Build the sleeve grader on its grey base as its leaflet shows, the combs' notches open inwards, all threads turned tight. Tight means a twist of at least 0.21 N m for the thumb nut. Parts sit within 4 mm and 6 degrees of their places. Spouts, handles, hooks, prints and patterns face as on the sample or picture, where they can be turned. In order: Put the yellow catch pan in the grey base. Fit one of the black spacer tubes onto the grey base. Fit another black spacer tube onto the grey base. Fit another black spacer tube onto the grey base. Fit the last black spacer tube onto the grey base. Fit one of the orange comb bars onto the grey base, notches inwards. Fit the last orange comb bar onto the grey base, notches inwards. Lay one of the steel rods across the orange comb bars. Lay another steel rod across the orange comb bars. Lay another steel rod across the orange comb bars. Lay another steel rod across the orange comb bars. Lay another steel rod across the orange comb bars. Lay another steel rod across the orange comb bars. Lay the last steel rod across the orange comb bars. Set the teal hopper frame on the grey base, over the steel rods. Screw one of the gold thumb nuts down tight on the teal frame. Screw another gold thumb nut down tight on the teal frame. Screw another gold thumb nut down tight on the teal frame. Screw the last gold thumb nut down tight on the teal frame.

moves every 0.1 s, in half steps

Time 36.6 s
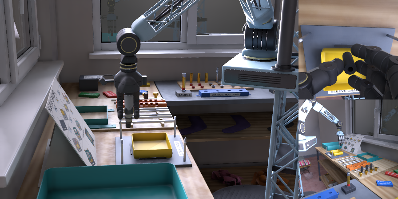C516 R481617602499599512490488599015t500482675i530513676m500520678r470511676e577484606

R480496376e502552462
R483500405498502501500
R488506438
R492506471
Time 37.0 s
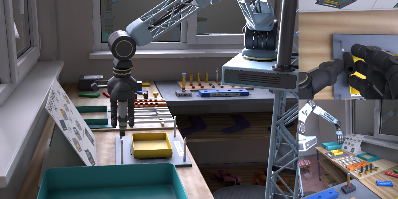C516 R478617582499599512491488599015t500482675i530513676m500520678r470511676e577493600

hold
hold
hold
hold
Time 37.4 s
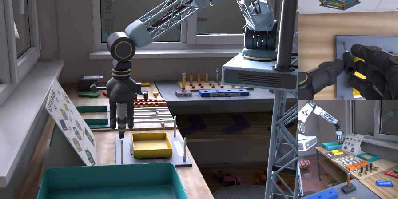C516 R478617581499599512491488599015t500482675i530513676m500520678r470511676e577494600

hold
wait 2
R499500503
hold
hold
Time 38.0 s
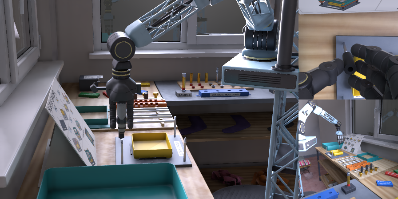C516 R478617581498599511491489599015t500482675i530513676m500520678r470511676e577493600

hold
R502500499
R503504501
R504510500500498500500
R503512501
R503512501
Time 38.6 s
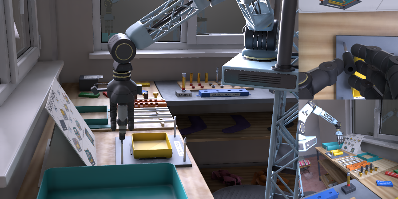C516 R478619581498599511491489599015t500482675i530513676m500520678r470511676e577494599

R501510502
R500510500
hold
hold
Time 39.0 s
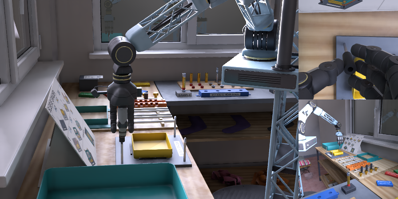C516 R478621581498599511490488599015t500482675i530513676m500520678r470511676e576495599

hold
R501518502
R501538502
R501562502
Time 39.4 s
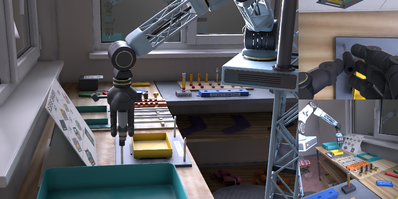C516 R478626581498599512490488599015t500482675i530513676m500520678r470511676e575497599

R500570500
R500570500i500499500m500487495r500499500e487544484
R500562500
R501544502
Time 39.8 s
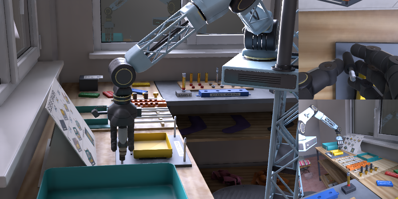C516 R478640581499599512490488599014t500482675i530512676m500520678r470510676e572505596

R501528502
R501514502
hold
hold
Rt500505499m500490497
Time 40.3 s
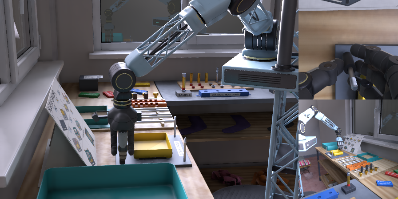C516 R478642581498599511490489599014t500482676i530512676m500519678r470510676e571507595

Rt500502499m500497499
Rt500499500m500501500
Ri500501500r500501500
Rt500499500i500502500m500501500r500502500
Rt500499500
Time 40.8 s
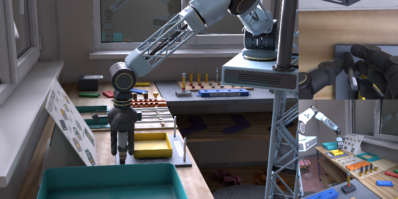C516 R478642581498599511490489599018t500480676i530513676m500522678r470511676e571507595

Rt500497500i500504500m500503500r500504500
Rt500492500i500509501m500506500r500510501
Rt500491500i500511502m500508500r500513502
Rt500493500i500510502m500505500r500511502
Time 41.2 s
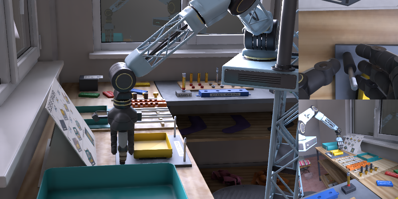C516 R478642581498599511490489599031t500473676i530522677m500528678r470522677e571507595

Rm500501500r500507501
hold
R500496500i500502500m500498500r500502500
R500482500
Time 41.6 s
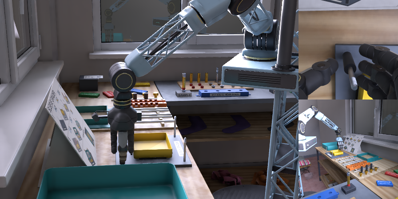C516 R478642581498599511490489599033t500471676i530526678m500527678r470526678e571507595

R500462500
R502432499
R502414499
R501416502
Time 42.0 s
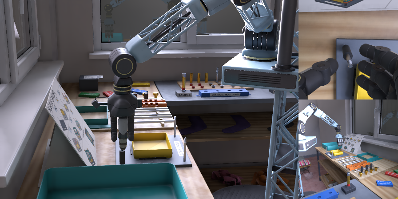C516 R478628581498599511490489599033t500471676i530527678m500527678r470527678e574500598

R501436513e517468510
R503462540502500499500e512470513
R507478571e504462520
R508488609e496452532
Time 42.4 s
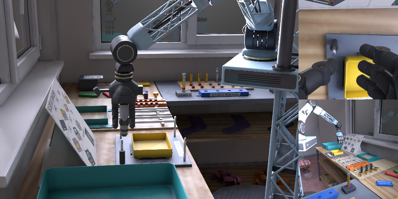C516 R479621591498599512490488599033t500471676i530527678m500527678r470527678e576492601

R510494630500498500500e491448541
R512498642e486448545
R512498646e481452549
R512498646e477456550
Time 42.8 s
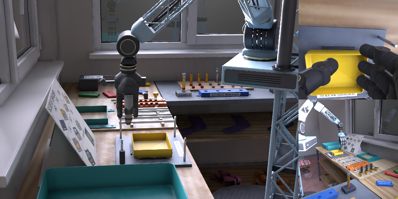C516 R481620619498599511490489599033t500471676i530527678m500527678r470527678e574481610

R512500646502498499500e472460552
R513498644e469460556
R513498644e466464559
R511498644502498499500e465468562
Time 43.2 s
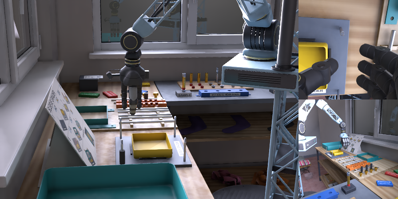C516 R484620649498599511488489599033t500471676i530527678m500527678r470527678e568472622

R511500644e461472563
R511500644e459474569
R512500646500500500500e458476571
R512498646500498500500
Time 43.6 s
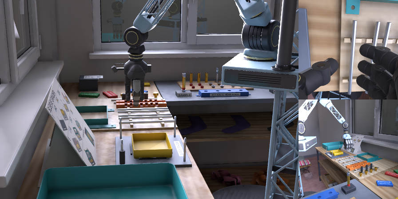C516 R486620678498599511487489599033t500471676i530527678m500527678r470527678e559467637

R513498644
R512498642
R511500644502498499500
R512500646
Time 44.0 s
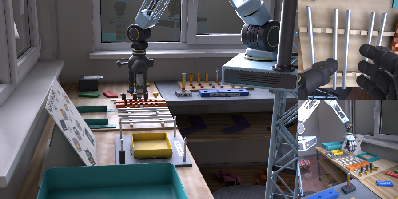C516 R488620707498599511486488598033t500471676i530527678m500527678r470527678e550463654

R511500644e460494587
R513498644e463498589
R511500644500498500500e465502590
R511500644e467504593
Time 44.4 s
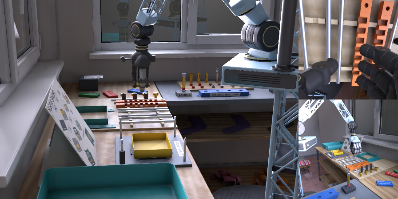C516 R490620737498599511484489598033t500471676i530527678m500527678r470527678e543462673

R511502644
R511508640
R511520634501498502500
R509540617
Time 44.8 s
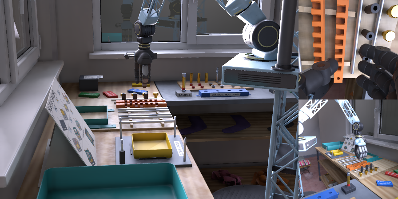C516 R492623765498599511484489598033t500471676i530527678m500527678r470527678e536464694

R508556594
R504558557502500499500
R503546524
R500524504
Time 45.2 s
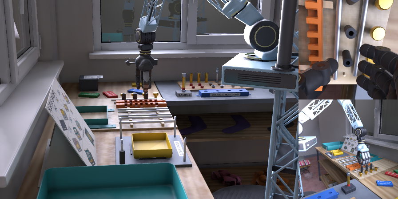C516 R493634775498599511484489598033t500471676i530527678m500527678r470527678e529472707

R500510500
hold
hold
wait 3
R499500498
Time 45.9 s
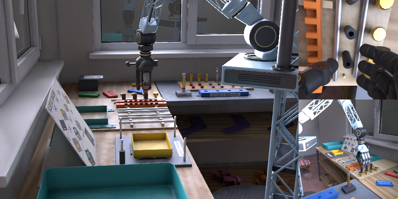C516 R493634775498599512484488598033t500471676i530527678m500527678r470527678e529473708

hold
hold
hold
R508514503
R513530506e490514519
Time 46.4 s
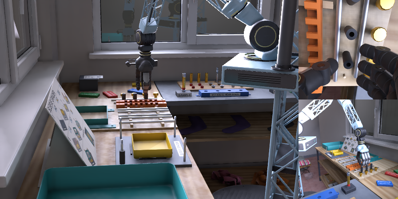C516 R494635775498599512484488598033t500471676i530527678m500527678r470527678e528473708

R512540508e486520525
R507538508e486520525
R504524505e492512516
Re497504508
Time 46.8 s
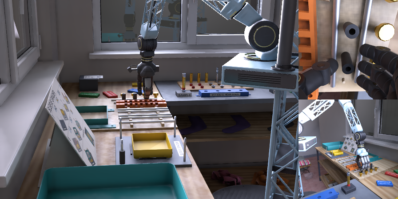C516 R495642777498599512484488598033t500471676i530527678m500527678r470527678e526477712

hold
hold
hold
Rt500504500i500497500m500496500r500497500
Rt500507500i500493500m500492500r500493500
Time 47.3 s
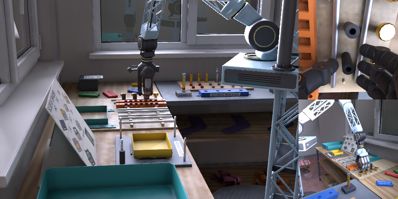C516 R495642777498599512484488598030t500472676i530526678m500525678r470526678e526477713

Rt500510500i500490500m500489500r500490500
Rt500505500i500495500m500494500r500495500
Rt500505500i500495500m500495500r500495500
Rt500502499i500499500m500498499r500499500
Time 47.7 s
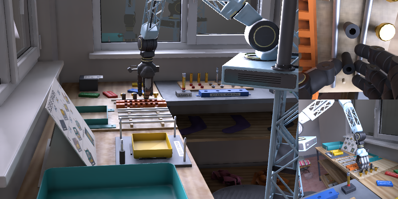C516 R495642777498599512484488598017t500478676i530518678m500519679r470518678e526477713

Rt500507497i500498499m500495498r500497499
Rt500510496i500496498m500493497r500496498
Rt500511496m500492497
Ri500496499m500491497r500496499
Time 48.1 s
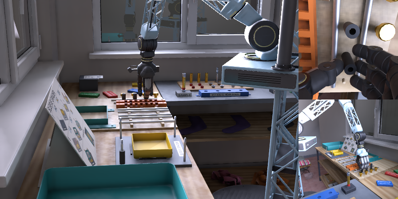C516 R495642777498599512484488598015t500482675i530514676m500520679r470514676e526477713

Rm500489496
hold
Rm500488496
Ri500499500
R500490500
R500476500
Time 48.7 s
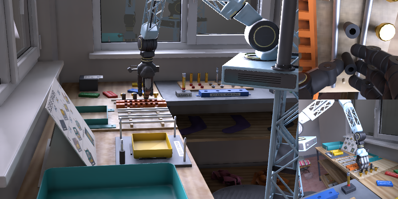C516 R495642777498599512484488598015t500482675i530512676m500520679r470512676e526476712

R500456500
R499438498
R504434483500498500500
R509446453
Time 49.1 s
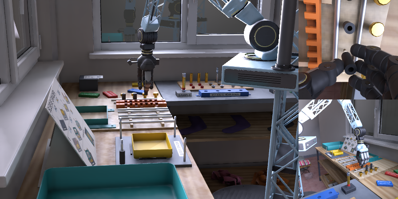C516 R496631776498599512483488598015t500482675i530512676m500520679r470512676e531469707

R517462420500496500500e536462434
R520472390500496500500
R526482373499494498500
R528488366499494498500
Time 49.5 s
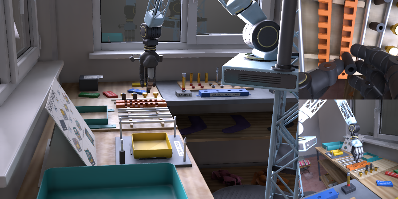C516 R500624755497599511480488597015t500482675i530512676m500520679r470512676e540461693

R529494363499494498500
R528492361500494500500
R529494363500494500500
R528494368499494498500e552476438
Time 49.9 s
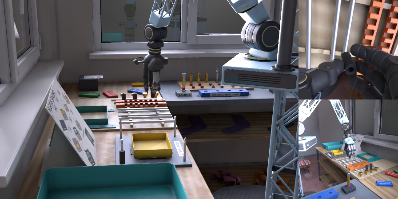C516 R505623728496599512476488596015t500482675i530512676m500520679r470512676e549455676

R527494368499494498500e553472461
R526492367e554470474
R527492364498494501500e551474473
R529494363497494499500e549480472
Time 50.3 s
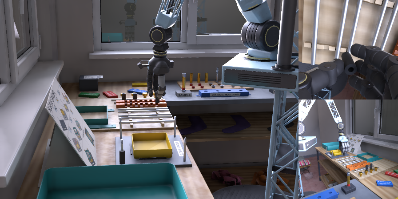C516 R510622704496599512473488596015t500482675i530512676m500520679r470512676e560450668

R529494363499494498500e545484473
R527492364499494498500e541486475
R526492362498494501500t500508498m500487496e536488477
R526492362498496501500e531492475
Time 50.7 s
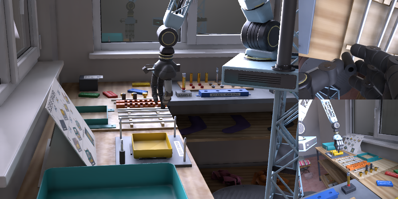C516 R516620672496599512468488594015t500482675i530512676m500520679r470512676e569447662

R527492364498496501500e533498463
R527492364497494499500
R529494363499494498500
R526494362499494498500
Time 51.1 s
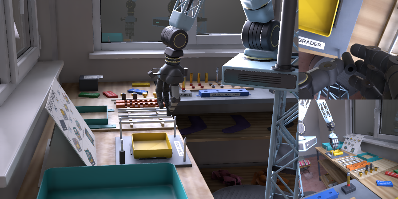C516 R521619648495599511465488593015t500482676i530512676m500520679r470512676e577448651

R528494361498494501500t500507497m500486495r500499500
R529494363498494501500
R527492364t500507498m500487496
R526492362499494498500
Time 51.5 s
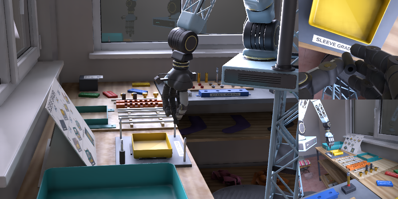C516 R528617616495599511461488591015t500482676i530512676m500519679r470511676e585451639

R527494368499494498500
R525496380498494501500t500507498m500488496
R520500401498496501500t500506498i500501501m500489497r500501501
R513504430m500490497
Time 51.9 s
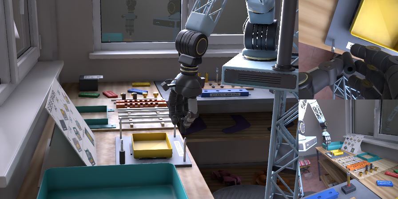C516 R533617591495599511458487590015t500481676i530512676m500519679r470511676e590456629

R508506462t500505498r500502500
R503504486498498501500t500504498i500501500r500501500
Rt500503499m500491497r500502500
Ri500501500
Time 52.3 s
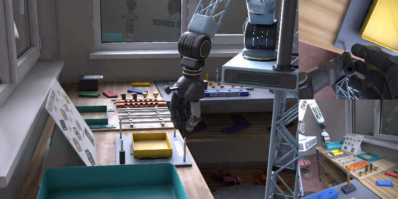C516 R534618586494599511457488589015t500480676i530513677m500519679r470513677e590457626

Rt500506498m500490496r500501500
R500500500t500507497i500499500r500499500
R500504500m500490496
R498508501t500508497
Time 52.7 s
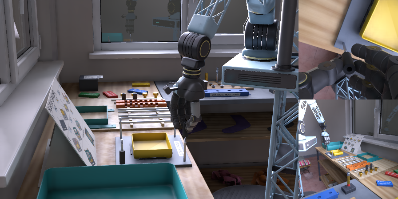C516 R534618586494599511457488589015t500480676i530513677m500519679r470513677e590458626

R499510503503502501500m500489496
R501512502
R502512499
R500510500r500499500
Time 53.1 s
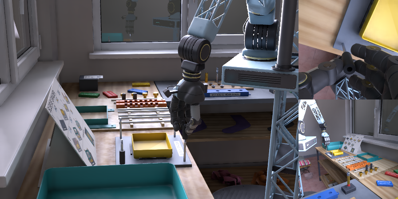C516 R534620587494599512458487590015t500481676i530513677m500519679r470513677e590459624

hold
hold
hold
R500516500
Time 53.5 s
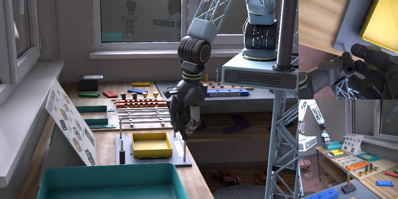C516 R533621587494599512458487590015t500481676i530513677m500519679r470512677e590460624

R500538500
R500562500
R500572500
R501570502t500507498
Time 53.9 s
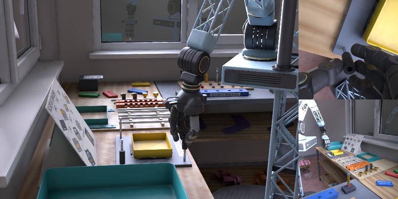C516 R533632587494599512458487590015t500481676i530513677m500519679r470512677e586466618

R501560502
R500544500
R500528500r500501500
R501514502t500506498m500490497
